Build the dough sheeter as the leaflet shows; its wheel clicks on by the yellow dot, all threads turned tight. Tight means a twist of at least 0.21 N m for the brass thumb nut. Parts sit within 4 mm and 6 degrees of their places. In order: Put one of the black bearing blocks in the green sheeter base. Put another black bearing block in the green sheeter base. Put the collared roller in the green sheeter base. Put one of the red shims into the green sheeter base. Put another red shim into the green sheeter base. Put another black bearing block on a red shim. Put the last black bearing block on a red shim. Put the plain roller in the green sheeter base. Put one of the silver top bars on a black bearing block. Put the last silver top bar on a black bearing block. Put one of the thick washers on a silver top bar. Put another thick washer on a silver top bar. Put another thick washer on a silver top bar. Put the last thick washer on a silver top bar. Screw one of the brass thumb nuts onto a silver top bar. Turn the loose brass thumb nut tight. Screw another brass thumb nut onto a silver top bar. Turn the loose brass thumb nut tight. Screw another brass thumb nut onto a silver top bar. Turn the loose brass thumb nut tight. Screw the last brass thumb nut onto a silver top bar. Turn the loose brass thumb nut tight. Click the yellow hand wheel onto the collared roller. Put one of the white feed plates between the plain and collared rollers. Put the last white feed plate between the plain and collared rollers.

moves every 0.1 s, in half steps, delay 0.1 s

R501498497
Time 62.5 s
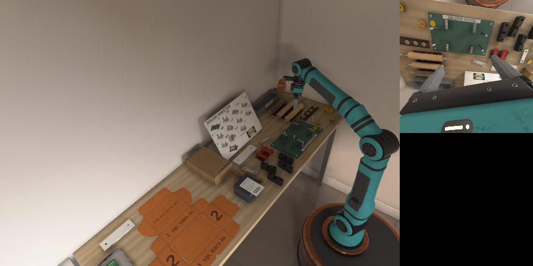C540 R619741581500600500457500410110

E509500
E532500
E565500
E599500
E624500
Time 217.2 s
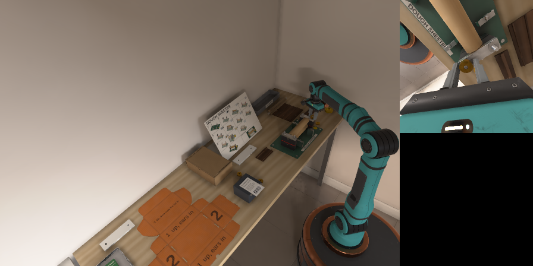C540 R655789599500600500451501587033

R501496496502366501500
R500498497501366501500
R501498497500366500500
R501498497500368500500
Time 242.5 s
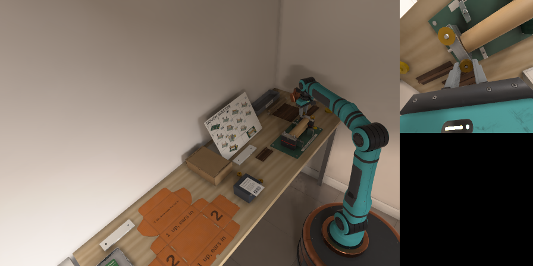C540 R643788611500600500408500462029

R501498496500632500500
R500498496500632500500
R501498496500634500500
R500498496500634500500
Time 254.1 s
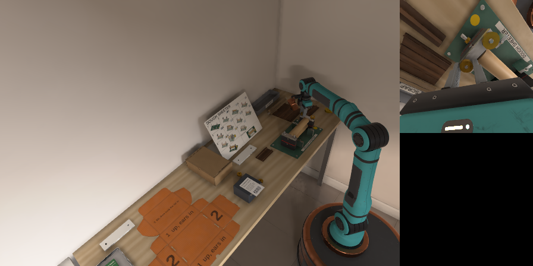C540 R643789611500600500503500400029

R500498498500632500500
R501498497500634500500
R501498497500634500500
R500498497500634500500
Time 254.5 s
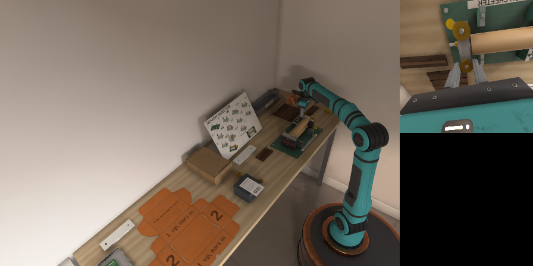C540 R643789611500600500430500429029

R501498498500632500500
R501498498500632500500
R500498498500634500500
R500498498502634500500
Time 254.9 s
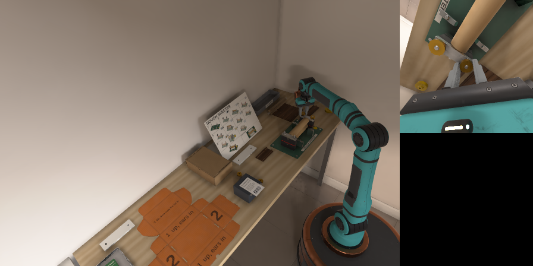C540 R643789611500600500400500501029

R502498498502634500500
R501498497500632500500
R500498497500632500500
R500498497500632500500
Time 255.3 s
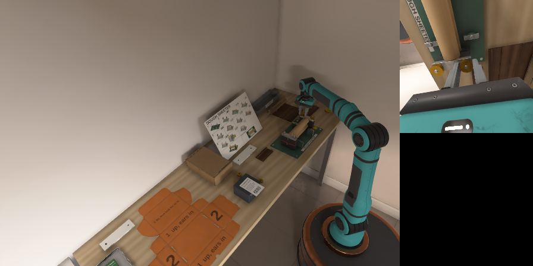C540 R643789611500600500433500574029

R501498498500634500500
R501498498500634500500
R500498498500634500500
R500498498498632500500
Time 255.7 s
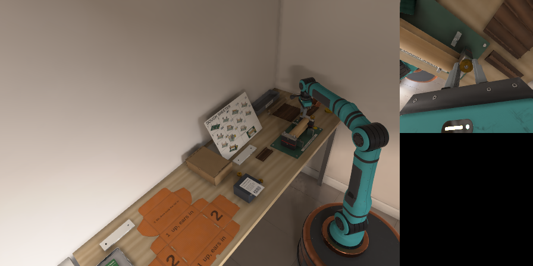C540 R643789611500600500507500600029

R499498498498614501500
R501498497500586500510
R500498497500524500505
R500496497500454500500
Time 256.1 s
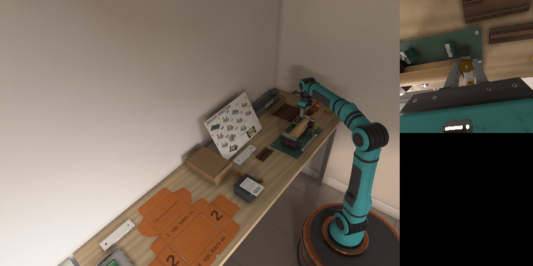C540 R643789611500600500570500571039

R500496497499400501500
R500496497500374500500
R502498496500368500500
R501496497500368500500
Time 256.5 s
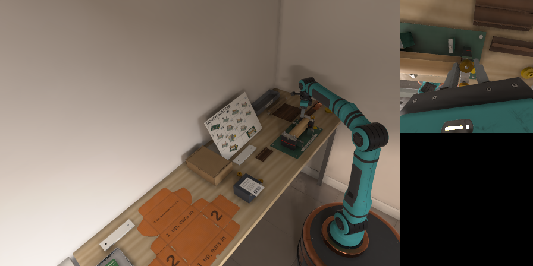C540 R643789611500600499534501594034

R502496498500370500500
R502496498500370500500
R501498496502368500500
R502498496502368501500
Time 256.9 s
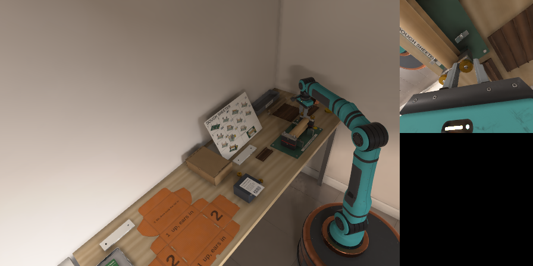C540 R643789611501600499457501590034

R501498498502368501500
R502496499500368500500
R501496497500368500500
R501496497500368500500
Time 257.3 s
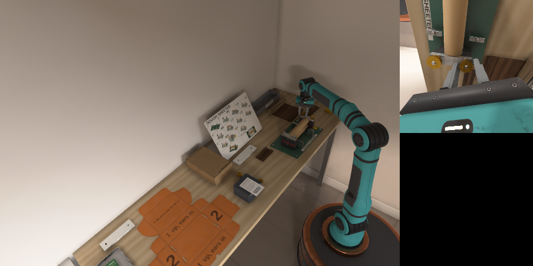C540 R643789611501600500405500531034

R502498498500370502500
R500498498500370502500
R501498498500370500500
R500496496500368500500
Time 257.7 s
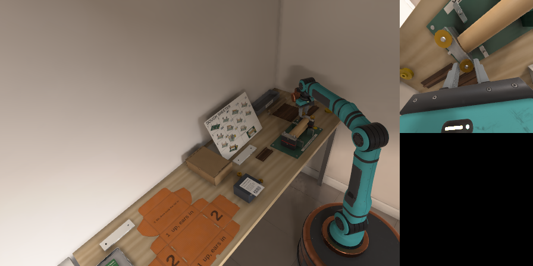C540 R643789611500600500412500453034

R501496496500370500500
R500496497500390500500
R502498499500418500500
R501498497500452500500
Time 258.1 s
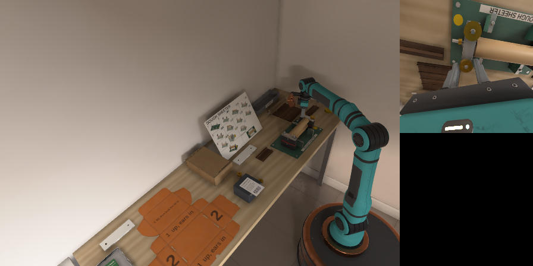C540 R643789611500600500469500405034

R502498498
R502496498500494502500
hold
hold
